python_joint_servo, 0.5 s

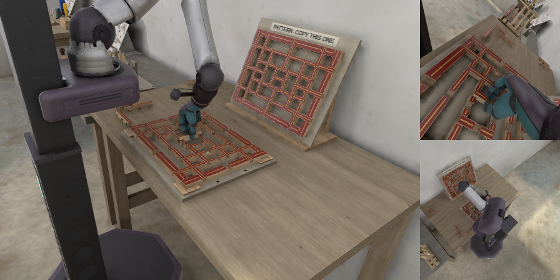R joints -8 65 -45 123 -99 -68 -8, 302 -92 856, -2 -15 -99, 2 99 -15, 9, tips 15 33 125, 23 57 126, 6 57 125, -11 43 56, -22 42 51. Torso joints 782. Base. Camera -189 -884 1377, 51 70 -50, 82 -57 3
arm.servo_j([-0.136, 1.132, -0.789, 2.146, -1.721, -1.186, -0.141])
arm.gripper.move(0.009)
arm.move_thumb(0.015, 0.033, 0.125)
arm.move_index(0.023, 0.057, 0.126)
arm.move_middle(0.006, 0.057, 0.125)
arm.move_ring(-0.011, 0.043, 0.056)
arm.move_little(-0.022, 0.042, 0.051)
torso.move(0.782)
base.move(0.000, 0.000, 0.000)

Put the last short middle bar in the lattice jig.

arm.servo_j([-0.027, 1.173, -0.753, 2.078, -1.775, -1.297, -0.165])
arm.gripper.move(0.000)
arm.move_thumb(0.017, 0.048, 0.120)
arm.move_index(0.023, 0.051, 0.123)
arm.move_middle(0.006, 0.051, 0.122)
arm.move_ring(-0.011, 0.043, 0.055)
